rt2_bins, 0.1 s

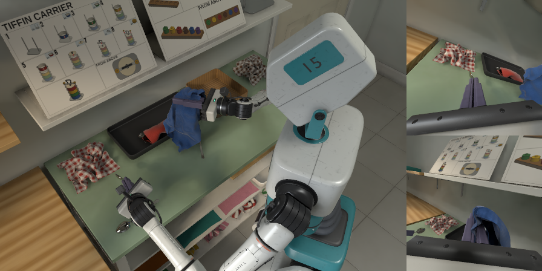R 572 -100 1041, 99 14 -10, 14 -99 2, 3. L 631 199 853, 69 -55 -46, -30 -81 51, 2. Base. Camera 51 764 1942, 29 -61 -74, -90 -43 0

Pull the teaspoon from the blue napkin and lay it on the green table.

0 128 128 128 128 128 128 255 132 130 123 127 136 132 255 128 128 128
